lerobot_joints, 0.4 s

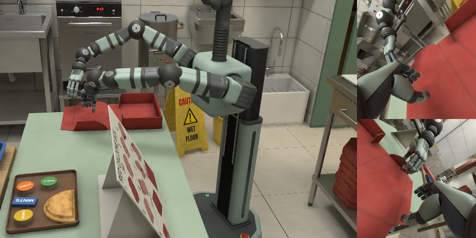R joints 128 37 4 69 -39 -42 -60, 608 -294 927, 19 21 -96, 49 83 28, 59, tips 13 4 104, 18 75 105, 3 76 105, -10 76 102. L joints 110 -15 33 37 -18 -54 -48, 581 -151 924, 0 -5 -100, -8 100 -5, 40, tips 12 -13 105, 17 -66 106, 3 -66 105, -11 -66 102. Torso joints 624. Base. Camera 999 1440 1674, -42 -79 -44, -89 45 5
{"right_j1.pos": 128.2, "right_j2.pos": 37.1, "right_j3.pos": 3.8, "right_j4.pos": 68.9, "right_j5.pos": -39.3, "right_j6.pos": -42.1, "right_j7.pos": -59.8, "right_grip.pos": 74, "right_thumb_x.pos": 12.5, "right_thumb_y.pos": 3.6, "right_thumb_z.pos": 104.1, "right_index_x.pos": 17.8, "right_index_y.pos": 74.9, "right_index_z.pos": 105.4, "right_middle_x.pos": 3.4, "right_middle_y.pos": 76.2, "right_middle_z.pos": 105.3, "right_ring_x.pos": -10.3, "right_ring_y.pos": 75.6, "right_ring_z.pos": 101.8, "left_j1.pos": 110.5, "left_j2.pos": -15.3, "left_j3.pos": 32.7, "left_j4.pos": 37.1, "left_j5.pos": -17.6, "left_j6.pos": -54.3, "left_j7.pos": -47.9, "left_grip.pos": 50, "left_thumb_x.pos": 12.3, "left_thumb_y.pos": -12.6, "left_thumb_z.pos": 104.6, "left_index_x.pos": 17.5, "left_index_y.pos": -65.5, "left_index_z.pos": 105.5, "left_middle_x.pos": 3.4, "left_middle_y.pos": -65.5, "left_middle_z.pos": 105.0, "left_ring_x.pos": -10.6, "left_ring_y.pos": -66.1, "left_ring_z.pos": 102.4, "t1.pos": 624.0, "forward.pos": 0.0, "left.pos": 0.0, "turn_left.pos": 0.0}

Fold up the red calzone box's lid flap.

{"right_j1.pos": 115.3, "right_j2.pos": 47.1, "right_j3.pos": 18.1, "right_j4.pos": 60.5, "right_j5.pos": -47.8, "right_j6.pos": -40.0, "right_j7.pos": -58.6, "right_grip.pos": 79, "right_thumb_x.pos": 12.5, "right_thumb_y.pos": 1.9, "right_thumb_z.pos": 104.1, "right_index_x.pos": 17.8, "right_index_y.pos": 76.9, "right_index_z.pos": 105.4, "right_middle_x.pos": 3.4, "right_middle_y.pos": 77.1, "right_middle_z.pos": 105.7, "right_ring_x.pos": -10.4, "right_ring_y.pos": 78.2, "right_ring_z.pos": 102.0, "left_j1.pos": 108.5, "left_j2.pos": -19.9, "left_j3.pos": 30.9, "left_j4.pos": 35.6, "left_j5.pos": -15.2, "left_j6.pos": -53.7, "left_j7.pos": -47.3, "left_grip.pos": 50, "left_thumb_x.pos": 12.4, "left_thumb_y.pos": -13.0, "left_thumb_z.pos": 104.5, "left_index_x.pos": 17.6, "left_index_y.pos": -65.4, "left_index_z.pos": 105.5, "left_middle_x.pos": 3.4, "left_middle_y.pos": -65.4, "left_middle_z.pos": 105.3, "left_ring_x.pos": -10.5, "left_ring_y.pos": -66.3, "left_ring_z.pos": 102.4, "t1.pos": 624.0, "forward.pos": 0.1, "left.pos": 0.0, "turn_left.pos": 0.0}
